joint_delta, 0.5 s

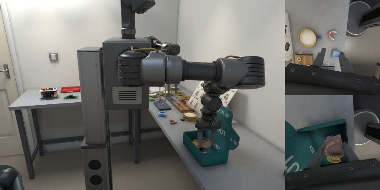R joints 91 8 -116 108 -64 -7 86, 437 -77 98, -1 0 -100, -98 -21 1, 58. L joints 104 74 -108 137 -75 3 63, 353 378 212, 0 -17 -99, -100 0 0, 40. Torso joints 812. Base. Camera 75 -910 624, 5 95 -32, 100 -5 0

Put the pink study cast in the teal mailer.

R426487469406540459425496 L500500500501500500500500 B500500500
